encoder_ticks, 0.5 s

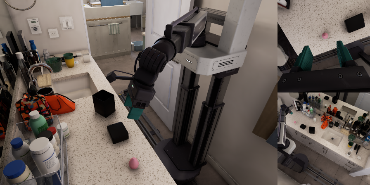R joints -37 85 75 -16 -77 52, 558 326 311, 35 -8 -93, -23 -97 0, 58. Torso joints 922. Base. Camera 741 764 698, -36 -75 -56, -90 43 0
1622,85,75,1861,1172,2644,58,922,0,0,2048

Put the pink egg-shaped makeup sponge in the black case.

1614,88,78,1861,1175,2653,58,922,0,0,2048
